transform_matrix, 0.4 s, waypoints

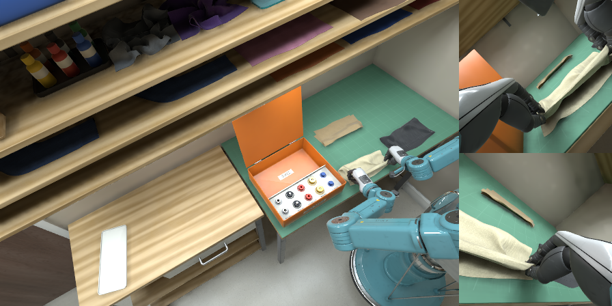R 408 -93 28, 21 -10 -97, 87 -44 23, 0, tips 16 36 124, 23 46 124, 4 44 124. L 422 108 33, 43 -7 -90, -89 14 -44, 0, tips 15 -34 124, 22 -47 125, 5 -45 124. Base. Camera 115 719 1178, 54 -14 -83, -47 -87 -16
right matrix: 0.451 0.867 0.212 0.408 0.892 -0.440 -0.101 -0.093 0.006 0.235 -0.972 0.028; gripper: 0.000; thumb: 0.016 0.036 0.124; index: 0.023 0.046 0.124; middle: 0.004 0.044 0.124
left matrix: -0.153 -0.888 0.433 0.422 -0.988 0.136 -0.069 0.108 0.002 -0.438 -0.899 0.033; gripper: 0.000; thumb: 0.015 -0.034 0.124; index: 0.022 -0.047 0.125; middle: 0.005 -0.045 0.124
base: 0.000 0.000 0.000

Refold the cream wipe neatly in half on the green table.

right matrix: 0.452 0.868 0.205 0.405 0.892 -0.440 -0.101 -0.093 0.002 0.229 -0.973 0.027; thumb: 0.017 0.050 0.119; index: 0.020 0.038 0.121; middle: 0.004 0.042 0.123
left matrix: -0.161 -0.887 0.432 0.420 -0.987 0.144 -0.072 0.109 0.002 -0.438 -0.899 0.032; thumb: 0.017 -0.048 0.120; index: 0.020 -0.039 0.121; middle: 0.005 -0.043 0.123
